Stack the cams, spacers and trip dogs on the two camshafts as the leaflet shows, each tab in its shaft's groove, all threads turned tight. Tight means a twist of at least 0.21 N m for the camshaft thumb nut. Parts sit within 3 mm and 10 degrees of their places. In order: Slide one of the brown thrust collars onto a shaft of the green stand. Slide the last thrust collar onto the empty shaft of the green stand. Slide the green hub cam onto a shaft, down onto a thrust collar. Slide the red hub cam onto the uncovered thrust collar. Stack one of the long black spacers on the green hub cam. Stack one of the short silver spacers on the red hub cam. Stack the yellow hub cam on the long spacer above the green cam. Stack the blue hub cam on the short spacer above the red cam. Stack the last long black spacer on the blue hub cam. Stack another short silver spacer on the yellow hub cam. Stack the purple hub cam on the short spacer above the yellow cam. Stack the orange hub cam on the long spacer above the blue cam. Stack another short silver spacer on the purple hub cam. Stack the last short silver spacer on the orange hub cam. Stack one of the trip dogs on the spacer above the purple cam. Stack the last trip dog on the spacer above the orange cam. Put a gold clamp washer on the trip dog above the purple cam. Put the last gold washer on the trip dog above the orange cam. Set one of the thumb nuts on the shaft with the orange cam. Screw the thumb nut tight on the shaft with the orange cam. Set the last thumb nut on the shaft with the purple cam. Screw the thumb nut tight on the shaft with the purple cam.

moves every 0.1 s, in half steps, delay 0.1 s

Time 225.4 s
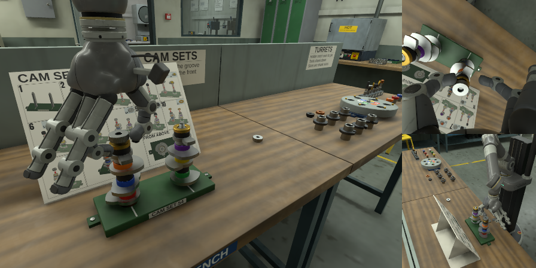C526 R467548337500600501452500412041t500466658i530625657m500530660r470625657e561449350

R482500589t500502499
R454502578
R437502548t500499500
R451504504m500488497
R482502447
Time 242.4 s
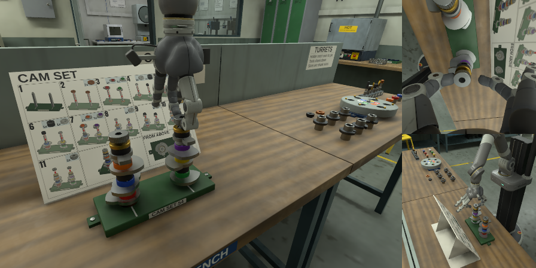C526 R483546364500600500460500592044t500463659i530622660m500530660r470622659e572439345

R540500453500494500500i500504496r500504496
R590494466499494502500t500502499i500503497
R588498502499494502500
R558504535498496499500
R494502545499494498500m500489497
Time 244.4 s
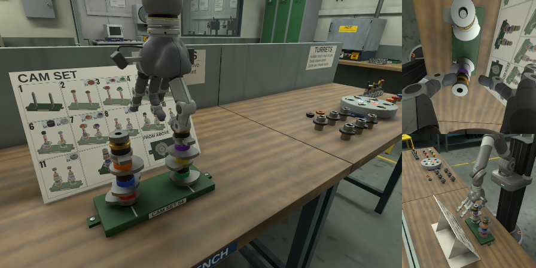C526 R483548360501600500440501580041t500466658i530622660m500530660r470622659e573437344

R595496504501494502500t500501500
R571500536499494498500i500503497
R519504544498494499500m500488497
R451500539500496500500m500493498
R414502512499496498500m500498500
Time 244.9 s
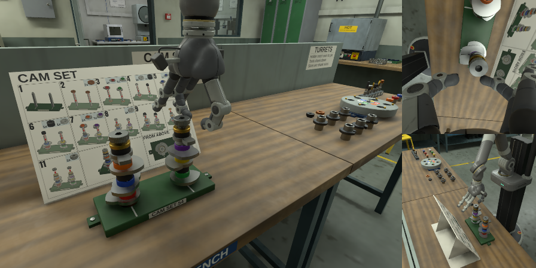C526 R496547366499600500435500576040t500468658i530622659m500531660r470622659e580434345

R411504474499494498500
R443500456503492503500m500501500
R504504457502494501500t500510498
R566500475500494500500
R598494509501494502500t500501499
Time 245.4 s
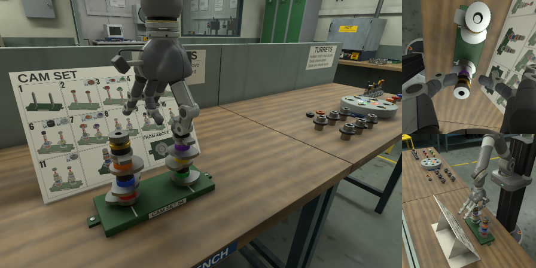C526 R486548358500600500431500572040t500467658i530622659m500530660r470622659e577435343

R574500539500494500500
R530504552498496499500t500499500m500488497
R465500537499496498500m500490497
R413502509499494498500m500497499
R409504474500494500500m500500501e439540520
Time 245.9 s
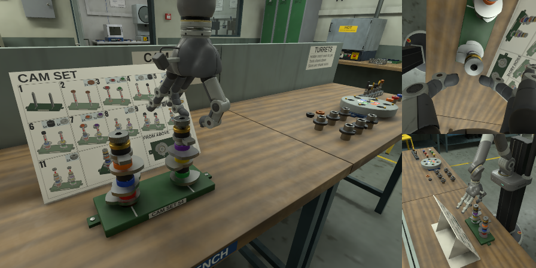C526 R492547367500600500427500568039t500467658i530622659m500529659r470622659e576437347

R439500449502494501500m500502501
R492502459502494501500t500511498
R562502476500494500500t500507498
R594496508501494502500t500503499
R581496543501494502500t500501500
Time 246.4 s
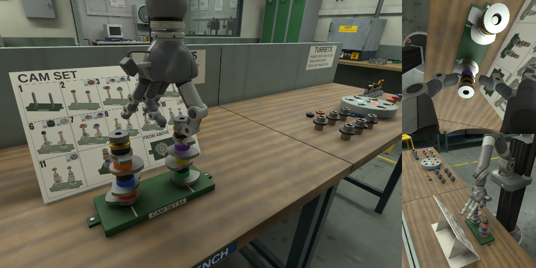C526 R491547358500600500422500563044t500468658i530622659m500535661r470622659e580433343

R537504554498496499500t500499500m500489497
R472502539498494499500m500488497
R424500510499494498500t500499500m500496499
R406502471501494498500m500499500
R439500447502494501500m500501500
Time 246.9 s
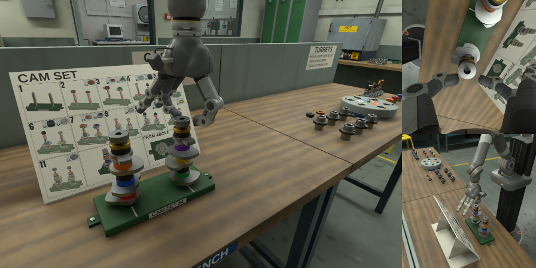C526 R489548366501600499419502559045t500461659i530622659m500529660r470622659e574438348

R482502447503494503500t500510498
R545504475500494500500t500509498
R591496513500494500500t500503499
R583496542500494500500t500501500
R543504561498496499500e527496521
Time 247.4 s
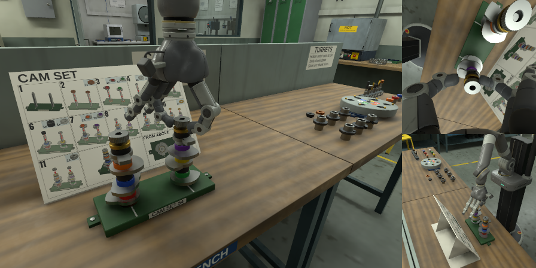C526 R494547361499600501415499553050t500468657i530623659m500542663r470622659e582433343

R488504545498496499500m500487497e489520532
R428500510500494500500t500499500e450536529
R412502469502494499500m500499500
R435502440502494499500
R472500439501494502500t500509499
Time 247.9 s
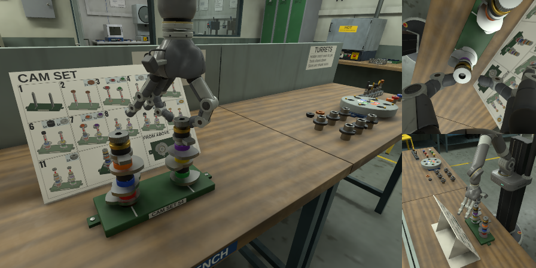C526 R486547363501600499413501549048t500458659i530623659m500530660r470622659e573439348

R533504470500494500500t500510498
R580498510501494502500t500504499
R589496549501494502500t500501500
R547502561499494498500
R494506552497496497500m500487496
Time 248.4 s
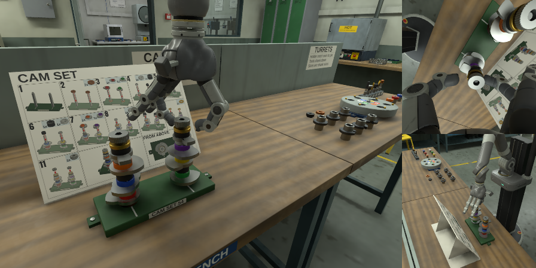C526 R497548364499600501409499542049t500468658i530623659m500540662r470622659e583433346

R444500516500496500500m500491497
R414500469500494500500m500498500
R432500438502494499500
R469500430501494502500
R514504463502494501500t500511497m500501500
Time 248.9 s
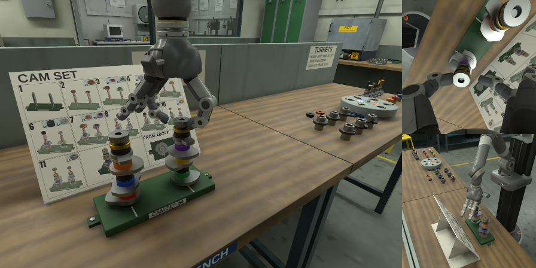C526 R484547360500600500407500537046t500460659i530623659m500530660r470622659e573438347

R566502512500494500500m500501500
R563496536500496500500t500502500e543482506
R508498529
R482504516499500498500t500499500m500493498
R487502506t500499500
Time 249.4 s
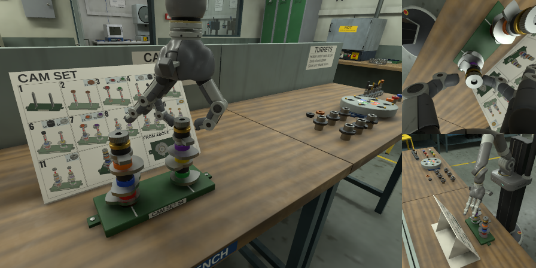C526 R491548362500600500406500534041t500468658i530623659m500533660r470622659e578436348

Rm500499500
hold
hold
Rt500505500i500502498m500495500r500503497
hold
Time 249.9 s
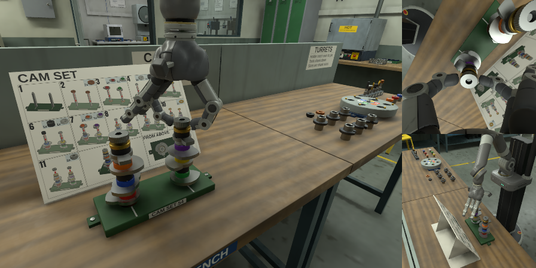C526 R490548363500600500406500534039t500467658i530623659m500530660r470622659e578436348

Rt500505500m500495500
Rt500503500m500495500r500503497
Rt500498500m500499500
R500500500t500503498i500501499m500491496r500501499
Rt500509495i500497502m500483491r500498501
Rt500513493i500494505m500478488r500495504
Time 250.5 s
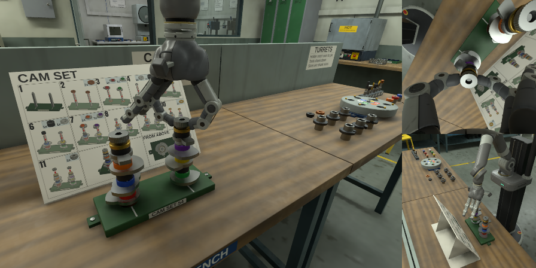C526 R490548363500600500406500534029t500472657i530621661m500524660r470620661e578437348

Rt500512494i500493505m500480489r500494505
Rt500514495i500495504m500479490r500495503
R502498499500514500500i500496503r500496502
R500498500500542500500r500496502
R500498500500560500500t500513494m500478489r500492505
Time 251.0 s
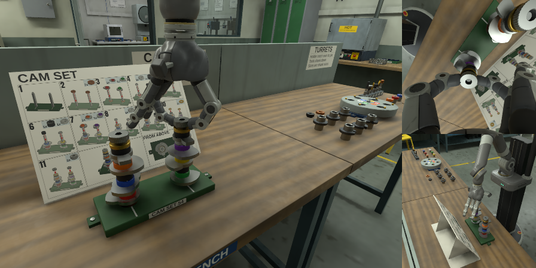C526 R490548363500600500409500542027t500473657i530609670m500524659r470609669e578436347

R500498500500564500500i500499500r500492505
R501498502501564502500r500492504
R500498500501564502500
R500498500500564500500i500495503r500497501
R501500502500564500500i500493504r500496502
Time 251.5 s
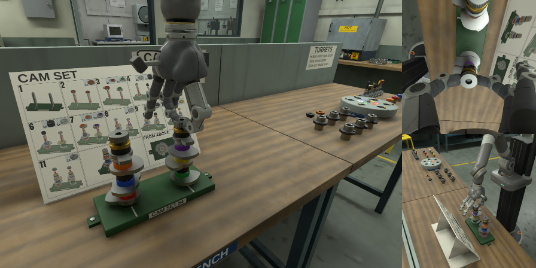C526 R490548363500600500450500587027t500473657i530607670m500524659r470599674e576435343

R501500502500564500500
R502498501500564500500
R500500500500564500500i500497501r500498501
R500500500500564500500
R502500501500564500500i500497501r500499500
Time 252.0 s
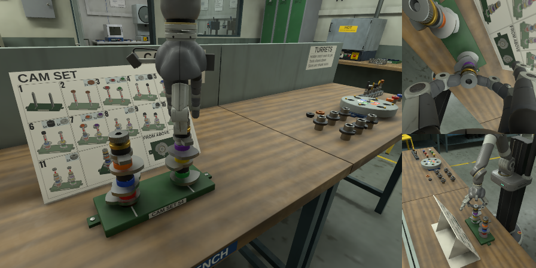C526 R490548363500600500510500599027t500473657i530599675m500523659r470595676e575434339

R502500501500566500500i500496502
R502500501500566500500e498500494
R502500501500564500500
R502500501500564500500
R502500499500564500500
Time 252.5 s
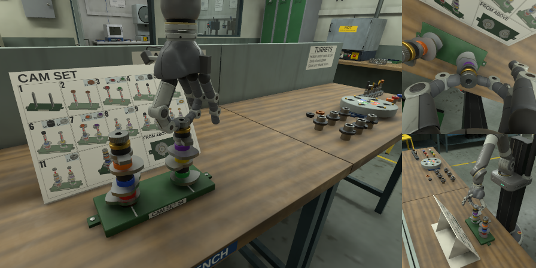C526 R490548363500600500567500575027t500473657i530595676m500523659r470594676e574434336

R502500499500566500500
R502500499500566500500
R502500501500566500500
R502500501500566500500
R501500502500566500500
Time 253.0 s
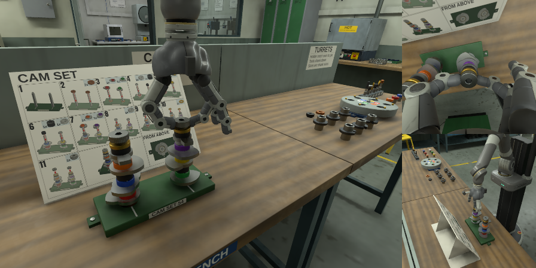C526 R490548362500600500598500522027t500473657i530595677m500523659r470594676e573434332

R501500502500566500500
R502500499500552500500
R502500499500526500500
hold
hold
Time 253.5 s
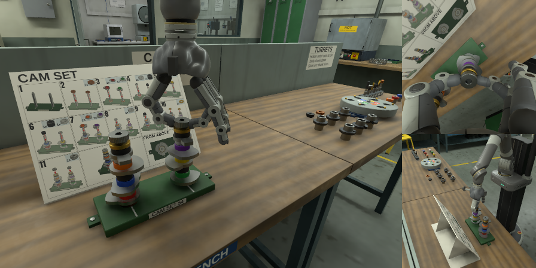C526 R490548362500600500598500481028t500473657i530595677m500523659r470594676e572434330

R500500500500500500500
hold
hold
hold
hold
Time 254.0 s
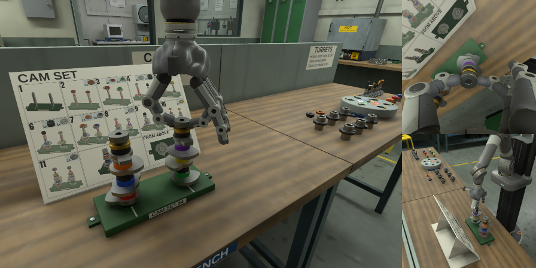C526 R490548363500600500598500482027t500473657i530595677m500523659r470594676e572434330

Rt500508496m500486494
R500502500t500501499m500497499
R500500500t500499500m500501500
Rt500498500m500502500
R500498500t500497500m500503500
Rt500494501i500505497m500506500r500506497
R500496500t500488506i500517491m500515509r500516491
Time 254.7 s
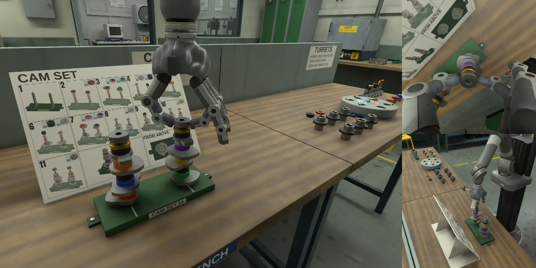C526 R490548362500600500598500481036t500469658i530596676m500528660r470595676e572434330

R500494500t500486514i500517490m500517516r500517491
R504482501t500487515i500516490m500512514r500516490
R512466505i500513490m500505508r500513491
R535448513i500511491r500512491
R558440519t500496503i500508493
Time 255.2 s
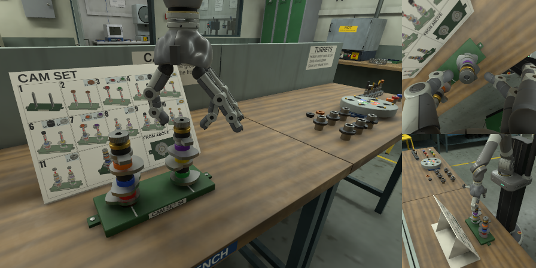C526 R494541364500600500598500481071t500451675i530620661m500545677r470620661e577431329

R568446520t500501499r500504496
R567458522
R558470521r500502498
R556476519
R564476521
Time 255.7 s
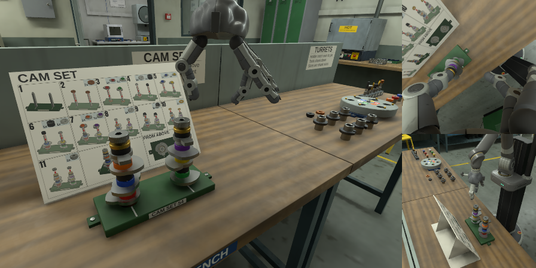C526 R511530370500600500598500481069t500452674i530624657m500545677r470622660e592424325

R571476523
R560488520
R537502512
R516508506
hold
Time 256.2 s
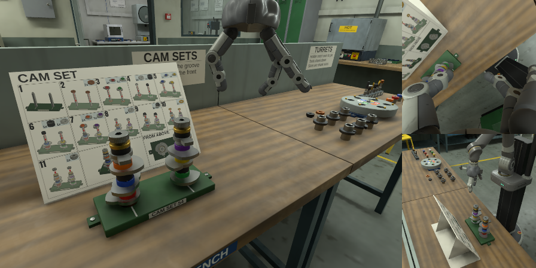C526 R524527374500600500598500481069t500453674i530624657m500545677r470623659e600422322

R500500500500500500500
hold
R498500501500498500500t500503495m500496494r500502498
R491502496500486500500t500508490m500489483
R483506492500468500500t500511485m500489485
R474510491500446500500t500509493m500499501r500502498
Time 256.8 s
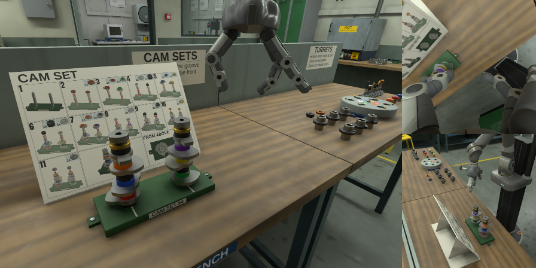C526 R523528373500600500599500489054t500458668i530624657m500536666r470622659e599422322

R468512491500430500500t500507498i500495504m500493502r500499500
R466512491500420500500t500497500i500501500m500498496r500503497
R468510491500416500500t500497498m500500493
R471510492500414500500t500499496m500502495
R473510493500412500500r500503497
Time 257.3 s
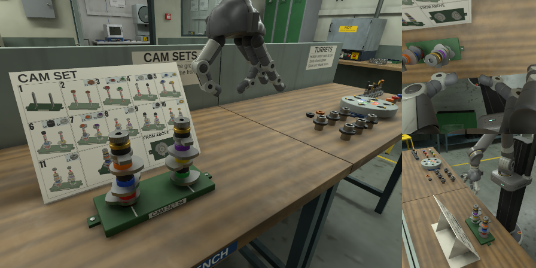C526 R514531370500600500576499565046t500464659i530625657m500533660r470621660e593424326

R472510491498412501500t500501499r500503497
R472508491499414502500
R475508493501416502500r500503497
R477508492500418500500
R474508491500418500500r500503497
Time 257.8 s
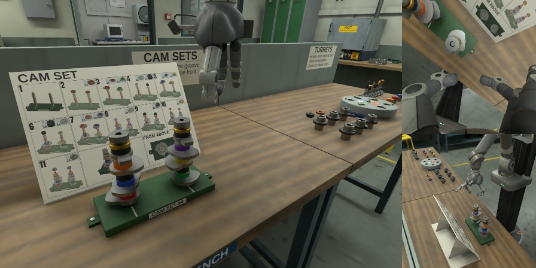C526 R507533368500600500511500599044t500465658i530625657m500533660r470619662e589426329

R472510491500416500500r500503497
R474510491500414500500r500503497
R472510491500412500500
R470510490501412502500
R470510490500414500500
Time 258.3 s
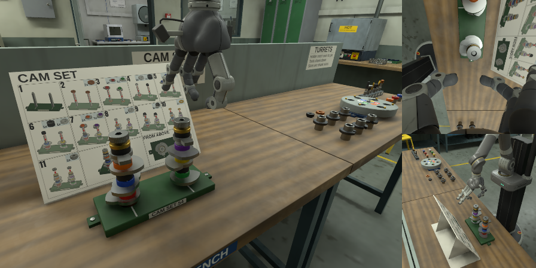C526 R499536366500600500434500575044t500465658i530625657m500533660r470616665e584429334

R468510491500418500500r500506495
R468512489498424501500
R472510489498442501500
R479510492500462500500r500505496e489512518
R489514497501486502500r500505496
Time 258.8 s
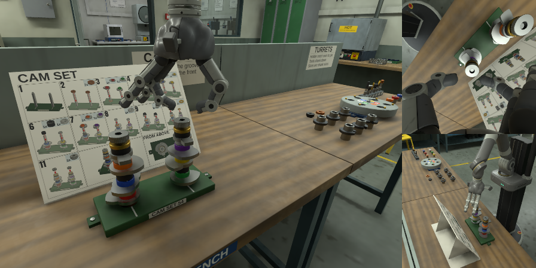C526 R491539363500600500401500517044t500465658i530625657m500533660r470618663e579433339

R498522501501506502500r500505496
R500524500500514500500r500504496
R499524498500516500500
R500522500500516500500
R502518501500514500500
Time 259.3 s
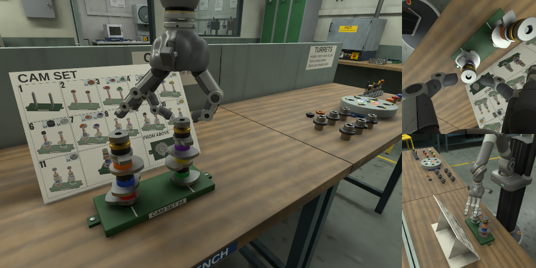C526 R490546362500600500403500524044t500465658i530625657m500533660r470624657e576434340

R500514500500510500500
R500510500500508500500
hold
hold
hold
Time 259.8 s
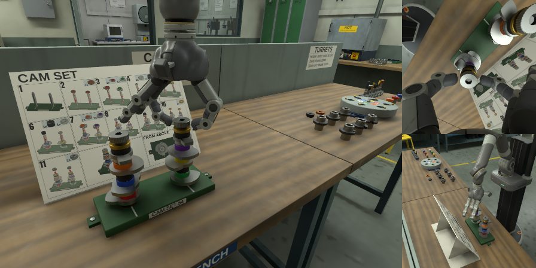C526 R490548363500600500405500530044t500465658i530625657m500533660r470625657e575435340

Rt500503499m500495500
hold
Rt500507500
Rm500495500
hold
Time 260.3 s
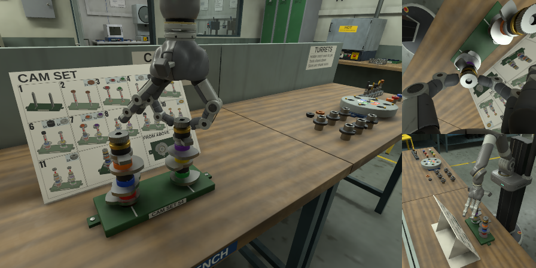C526 R490548363500600500405500530034t500470658i530625657m500527660r470625657e576435340

Rt500499500m500500501
Rt500503498i500497503m500492497r500497503
Rt500509495i500493506m500484492r500493506
Rt500513493i500493506m500478488r500493506
Ri500492506m500480489r500492506
Rt500514495i500492506m500478490r500492506
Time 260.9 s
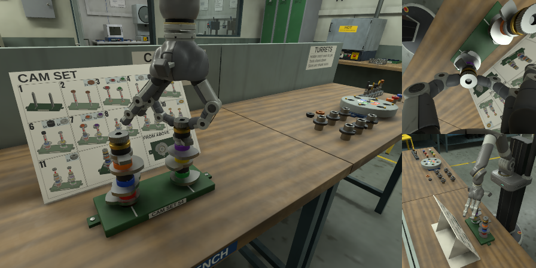C526 R490548363500600500405500530029t500472657i530619662m500524659r470618662e575435340

Ri500492506r500492506
R500498500500516500500i500492505r500492505
R500498500500542500500t500513494i500492505m500478489r500492505
R500498500500560500500i500492505r500492505
R499500498501566502500i500492505r500492505
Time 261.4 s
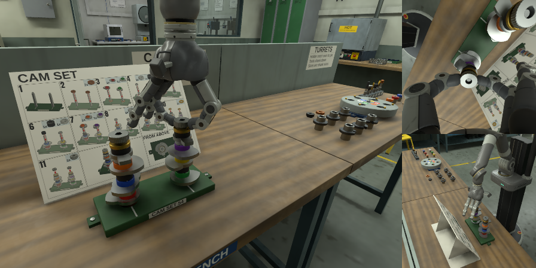C526 R490548363500600500413500549028t500472657i530606671m500524659r470606671e575435339

R496500495500556500500
R497500497500538500500
R499500498500526500500
R499498498500524500500
R500500500500494500500
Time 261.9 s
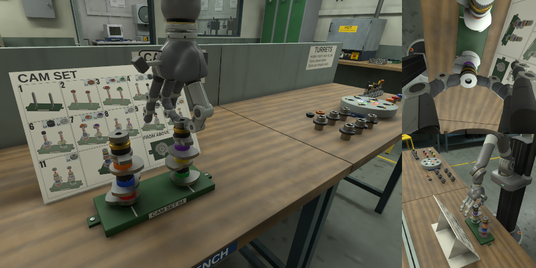C526 R490548363500600500438500579027t500473657i530599675m500523659r470599675e574434337

hold
hold
R502500501500502500500
hold
Rt500509496m500487494
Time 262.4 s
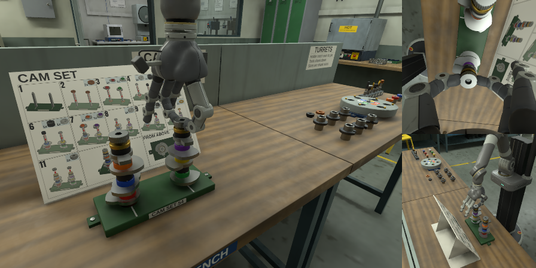C526 R490548363500600500435500576027t500473657i530599675m500523659r470599675e575434337

Rt500502499m500496499
R502502501t500499500m500501500
R501500502t500497500m500501500
Rt500496500m500502500
R500498500t500495500i500503498m500505500r500503498
Rt500489505i500514492m500515508r500514491
R500496500t500487514i500519487m500515516r500519487
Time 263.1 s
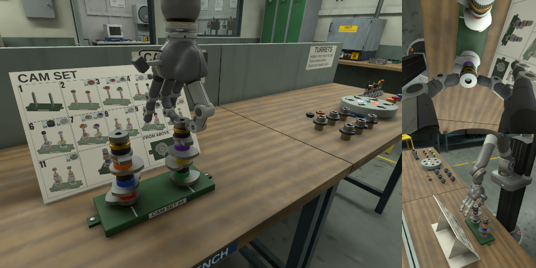C526 R490548363500600500435500576042t500466658i530604672m500531662r470603672e575434337

R502492501t500488516i500516488r500516489
R509482504i500510492m500507509r500512491
R523470506t500497505m500504503r500508494
R546454514t500499501i500508493r500505496
R564448519t500499500
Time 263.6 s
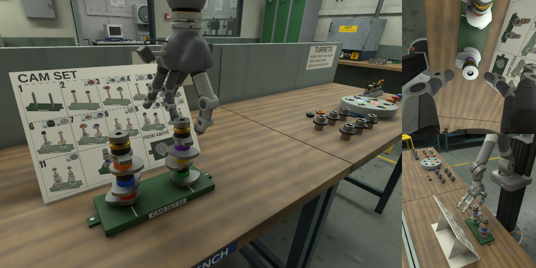C526 R495541365499600500435500576069t500453675i530621660m500545676r470624658e581431335

R567454522t500501499i500504496r500501499
R560462520t500501499
R553468518t500500499
R555470517t500499500
R564468521
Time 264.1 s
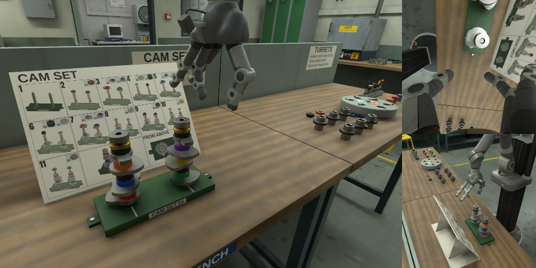C526 R512531370499600500435500576070t500453674i530620661m500546676r470623658e595424329

R565472523r500502498
R553488518
R532502509
R514504504
hold
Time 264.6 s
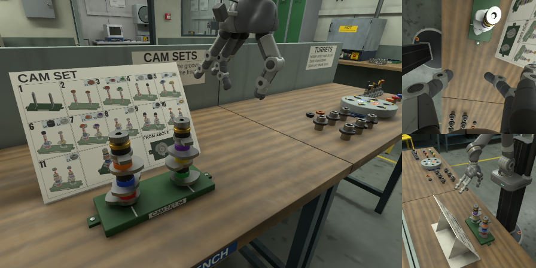C526 R524527374499600500435500576070t500452674i530620661m500546676r470623659e602422324

hold
hold
hold
hold
hold
